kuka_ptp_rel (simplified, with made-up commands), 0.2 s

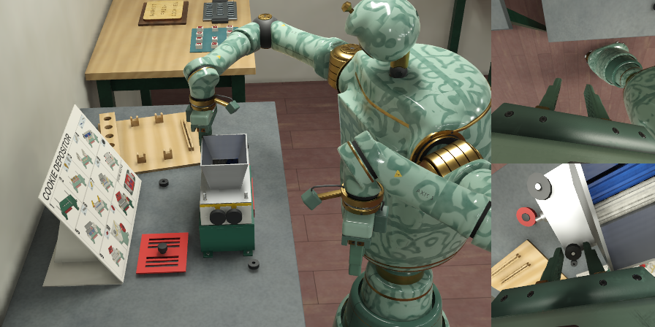R joints 100 72 -95 115 -124 105 -144, 421 -350 167, 0 0 -100, 44 90 0, 37. L joints 169 78 -134 130 163 -129 65, 312 348 327, -1 1 -100, -52 -85 0, 42. Torso joints 327. Base. Camera 733 1142 1125, -23 -80 -56, -96 29 -2

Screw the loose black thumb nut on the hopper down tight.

R: PTP_REL {A1 -0.02, A2 -0.05, A3 -0.09, A4 -0.06, A5 0.03, A6 -0.10, A7 -2.17}
